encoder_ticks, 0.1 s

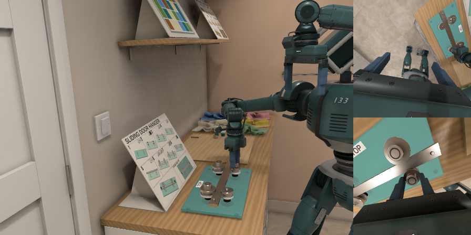R joints 71 56 -72 122 -98 96 -60, 380 -217 77, 0 1 -100, -83 -56 -1, 38. L joints 156 25 -123 83 -35 102 -135, 389 148 434, 0 0 -100, 0 -100 0, 110. Torso joints 383. Base. Camera 1065 803 570, -38 -90 -23, -92 40 -5
2854,2690,1225,3436,934,3144,1362,38,3822,2338,645,2994,1654,3204,518,110,383,0,0,2048

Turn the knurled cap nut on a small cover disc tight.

2865,2691,1213,3437,937,3139,1042,38,3822,2337,645,2993,1654,3205,517,110,382,0,0,2048
